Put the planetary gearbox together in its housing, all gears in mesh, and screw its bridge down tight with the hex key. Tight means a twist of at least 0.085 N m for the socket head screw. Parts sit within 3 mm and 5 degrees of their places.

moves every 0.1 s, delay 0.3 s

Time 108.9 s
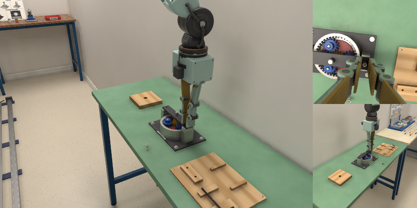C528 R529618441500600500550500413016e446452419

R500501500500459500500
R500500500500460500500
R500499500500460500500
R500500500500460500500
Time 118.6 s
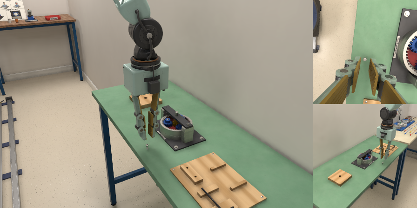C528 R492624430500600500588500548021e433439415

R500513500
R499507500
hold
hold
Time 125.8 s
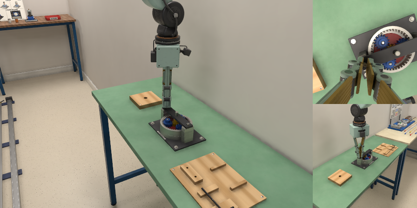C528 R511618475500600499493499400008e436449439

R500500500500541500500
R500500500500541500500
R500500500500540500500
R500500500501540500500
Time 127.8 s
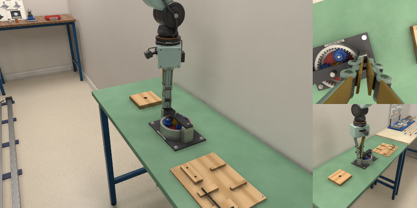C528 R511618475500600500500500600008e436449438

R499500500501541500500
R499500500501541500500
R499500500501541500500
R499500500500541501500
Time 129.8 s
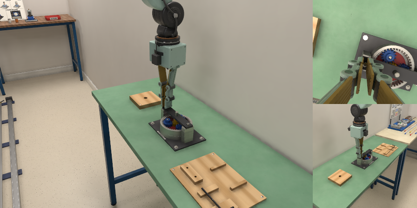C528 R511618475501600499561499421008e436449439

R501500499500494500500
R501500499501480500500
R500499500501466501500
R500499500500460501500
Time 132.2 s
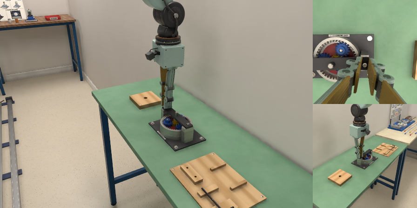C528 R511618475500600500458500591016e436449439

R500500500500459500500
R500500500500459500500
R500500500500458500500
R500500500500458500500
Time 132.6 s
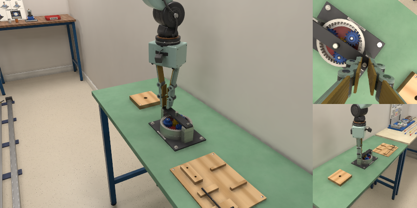C528 R511618475500600500413500549016e436449439

R500500500500458500500
R500500500500459500500
R500500500500459500500
R500500500500458500500
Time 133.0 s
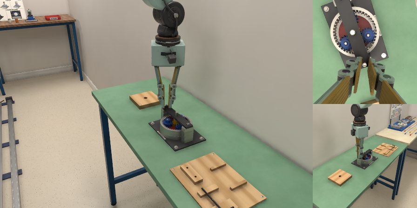C528 R511618475500600500401500489016e436449439

R500500500500458500500
R500499500500459500500
R500500500500459500500
R500500500500458500500
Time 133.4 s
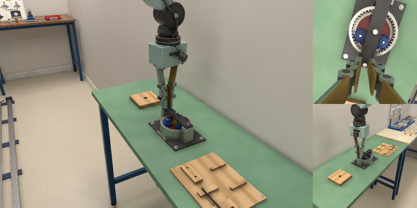C528 R511618475500600500426500433016e436449439

R500500500500458500500
R500500500500459500500
R500500500500465500492
R500500500500481500500
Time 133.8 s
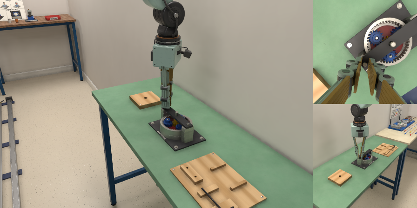C528 R511618475500600500479500402016e436449439

hold
hold
R500500500500507500500
R500500500500523500500
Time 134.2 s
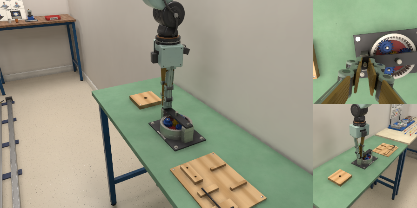C528 R511618475500600500526500404010e436449439

R500500500500536500500
R500500500500541500500
R500500500500542500500
R500500500500542500500
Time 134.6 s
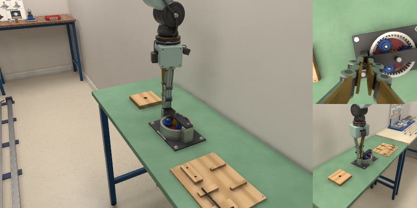C528 R511618475500600500512500401009e436449439

R500500500500542500500
R499500500500542500500
R499500500500542499500
R499500500500542500500
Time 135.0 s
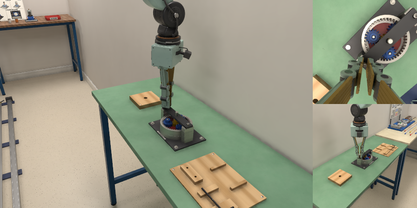C528 R511618475500600500452499412009e436449439

R500500500501541500500
R500500500501541500500
R500500500500542500500
R500500500500542501500
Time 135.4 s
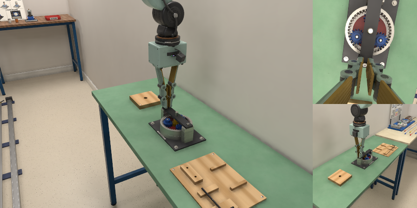C528 R511618475500600500410500457009e436449439

R499500500500542500500
R499500500500542500500
R499500500500541500500
R500500500500541501500
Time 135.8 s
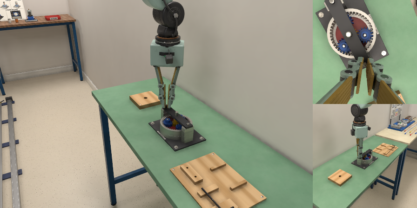C528 R511618475500600500402500518009e436449439

R499500500500542500500
R499500500501542500500
R499500500501542500500
R499500500500541501500
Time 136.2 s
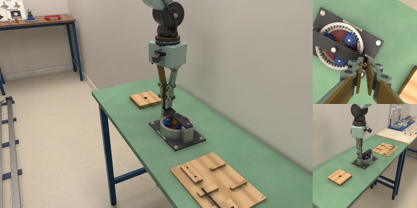C528 R511618475500600500430500572009e436449439

R499500500500541501500
R499500500500542500500
R499500500500542500500
R499500500501542500500
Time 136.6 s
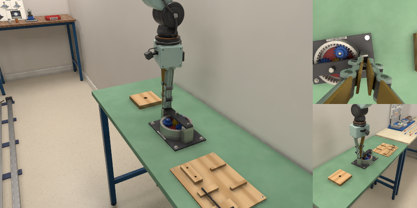C528 R511618475500600500485500599009e436449439

R499500500501541500500
R499500500500541501500
R499500501500542501500
R499500500500542500500
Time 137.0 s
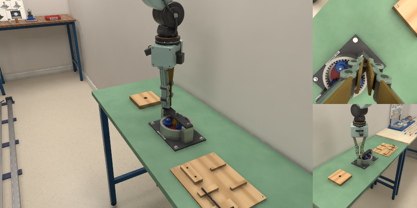C528 R511618475501600500546500589009e436449439

R499500500501542500500
R499500500501541500500
R500500500501541500500
R499500501500542501500
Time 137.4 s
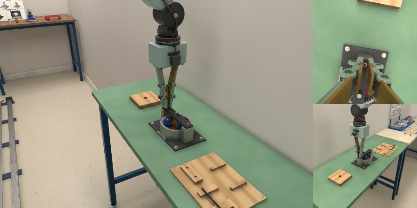C528 R511618475500600499589500545009e436449439

R500500500500542501500
R499500501500541500500
R499500500500542500500
R499500500501542500500
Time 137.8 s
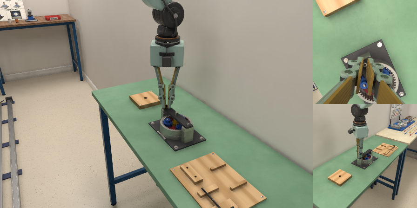C528 R511618475500600500599500484009e436449439

R500500500501532500500
R500500500500516500500
hold
hold
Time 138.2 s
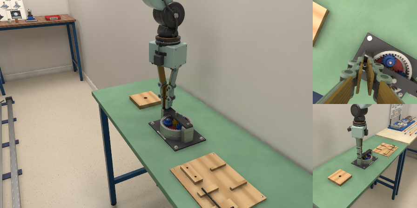C528 R511618475500600500571500429009e436449439

hold
R499500500500499500507
hold
hold
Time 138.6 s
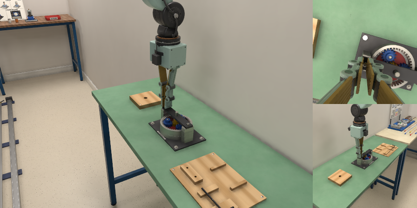C528 R511618475500600500560500420009e436449439

hold
R501500500500491500500
R501500500500474500500
R500499500500462500500
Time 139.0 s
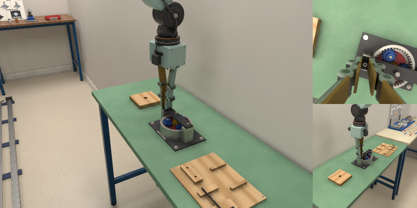C528 R510618475500600500561500420016e436449439

R500499500500458500500
R500500500500458500500
R500501500500458500500
R500500500500459500500
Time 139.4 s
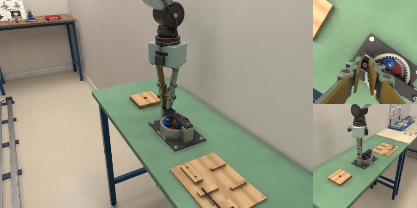C528 R511618475500600500587500451016e436449439

R500499500500458500500
R500500500500458500500
R500500500500458500500
R500500500500459500500
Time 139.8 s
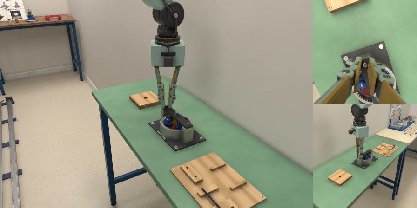C528 R511618475500600500599500511016e436449438

R500500501500459500500
R500500500499458500500
R500500500499458500500
R500500500500459500500
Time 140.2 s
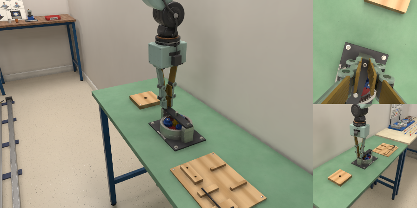C528 R511618475500600500574500567016e436449438

R500500500500458500500
R500500500500458500500
R500500500500458500500
R500500500500458500500
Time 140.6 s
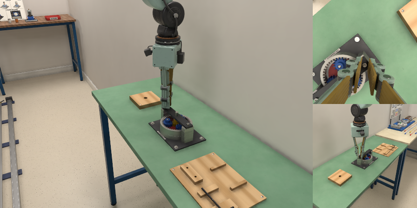C528 R511618475500600500521500598016e436449439

R500500500500459500500
R500500500500459500500
R500500500500458500500
R500500500500458500500
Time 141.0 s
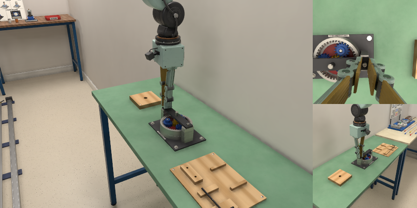C528 R511618475500600500459500591016e436449438

R500500500500459500500
R500500500500459500500
R500500500500458500500
R500500500499458500500
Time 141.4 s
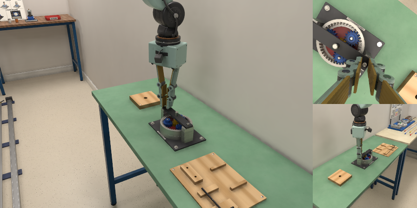C528 R511618475500600500414500551016e436449438

R500500500500458500500
R500500500500458500500
R500500499500459499500
R499500500500459500500
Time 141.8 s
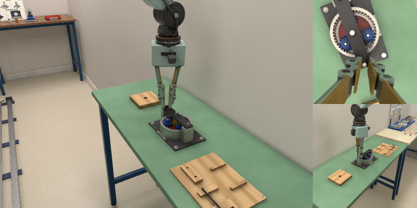C528 R511618475500600500400500491016e436449439

R499500500500458500500
R501500500500458500500
R500500500500458500500
R500500500500459500500
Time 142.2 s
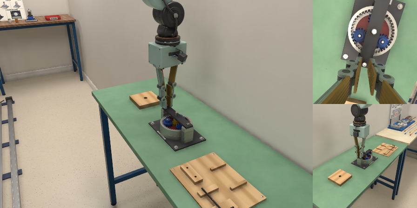C528 R510618475500600500425500434016e436449439

R500500500500459500500
R500500500500458500500
R500500500500459500492
R500500500500471500500
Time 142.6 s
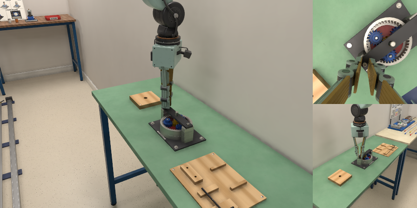C528 R511618475500600500477500403016e436449439

R500500500500487500500
hold
hold
hold
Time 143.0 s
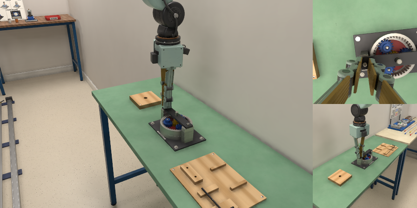C528 R511618475500600500527500404012e436449439

R500500500500501500500
R500500500500513500500
R500500500500529500500
R500500500500539500500
R500500500500542500500
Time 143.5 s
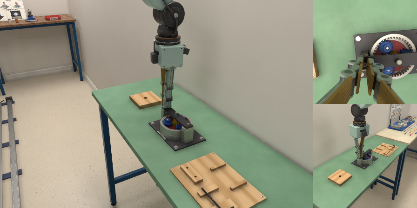C528 R511618475500600500525500403009e436449439

R500500500500542500500
R500500500500542500500
R500500500500542500500
R500500500500542500500
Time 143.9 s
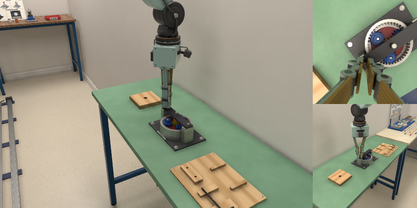C528 R511618475500600500468500405009e436449439

R500500500500542500500
R500500500500542500500
R500500500500541500500
R500500500500541500500
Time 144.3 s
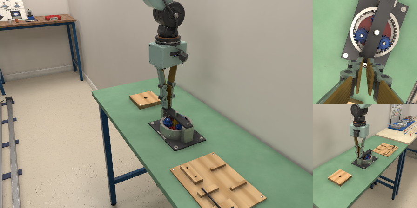C528 R511618475500600500419500442009e436449439

R500500500500542500500
R499500500500542500500
R499500500500542500500
R499500500500541500500
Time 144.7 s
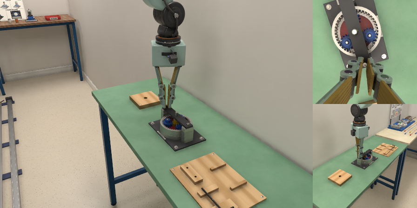C528 R511618475500600500400500500009e436449439

R499500500500541500500
R499500500500541500500
R499500500500542500500
R499500500500542500500
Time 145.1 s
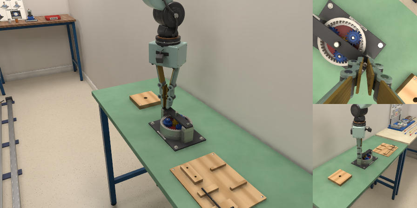C528 R511618475500600500419500558009e436449439

R499500500501541500500
R499500500501541500500
R499500500500542501500
R499500500500542501500
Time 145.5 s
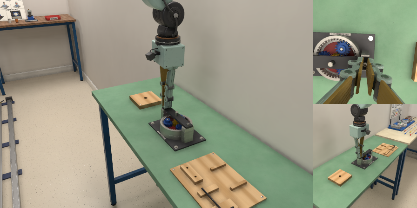C528 R511618475500600500468501595009e436449439

R499500500500542500500
R499500500501541500500
R499500501501541500500
R499500501500542500500
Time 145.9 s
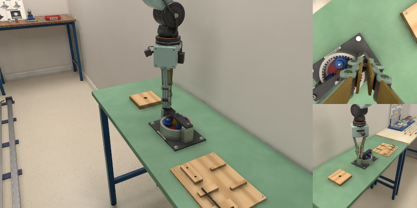C528 R511618475500600500530500595009e436449439

R499500501500542501500
R499500500501541501500
R499500500501541500500
R499500501500542500500
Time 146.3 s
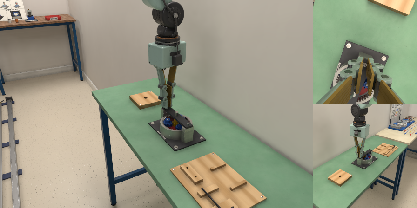C528 R511618474501600499580500560009e436449439

R499500501500542500500
R499500501500542500500
R500500501501541500500
R500500501501541500500
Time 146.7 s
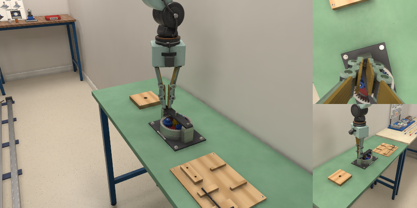C528 R511618474500600500600500502009e436449439

R500500501501542500500
R500500501500540500500
R500500501500526500500
hold
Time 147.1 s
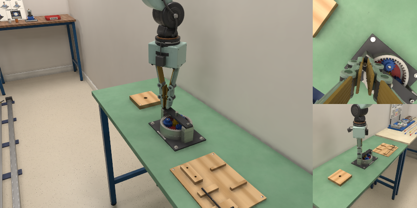C528 R511618474500600500582500443009e436449439

R500500500501501500500
hold
hold
R500500501500499500507
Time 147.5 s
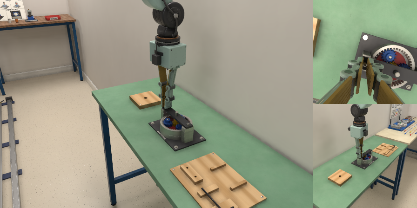C528 R511618475500600499560499420009e436449439

hold
hold
hold
R500500500500498500500
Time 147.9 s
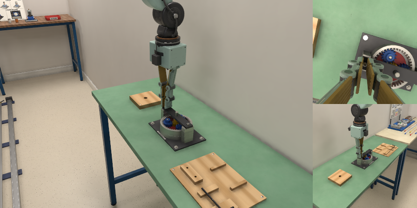C528 R511618475500600500561500421013e436449439

R500499500500485500500
R500499500500469500500
R500499500500460500500
R500500500500458500500
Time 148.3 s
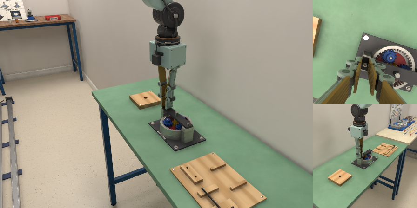C528 R511618475500600500564500423016e436449439

R500500500500458500500
R500500500500458500500
R500500500500458500500
R500500500499458500500
